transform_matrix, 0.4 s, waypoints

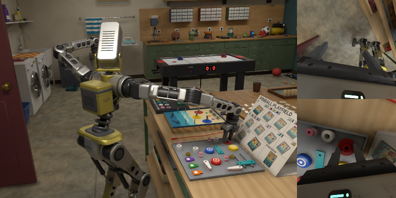R 395 -596 29, 5 17 -98, 97 -26 0, 40. L 294 448 359, 0 0 -100, 0 -100 0, 110. Base. Camera -912 -1145 748, 71 63 -32, 65 -76 -3
right matrix: 0.255 0.966 0.049 0.395 0.951 -0.259 0.167 -0.596 0.174 0.004 -0.985 0.029; gripper: 0.040
left matrix: 1.000 0.000 0.000 0.294 0.000 -1.000 0.001 0.448 0.000 -0.001 -1.000 0.359; gripper: 0.110
base: 0.000 0.000 0.000

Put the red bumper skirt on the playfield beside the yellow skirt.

right matrix: 0.256 0.966 0.044 0.395 0.951 -0.260 0.166 -0.596 0.172 0.000 -0.985 0.030; gripper: 0.018
left matrix: 1.000 0.000 -0.001 0.294 0.000 -1.000 0.000 0.448 -0.001 0.000 -1.000 0.359
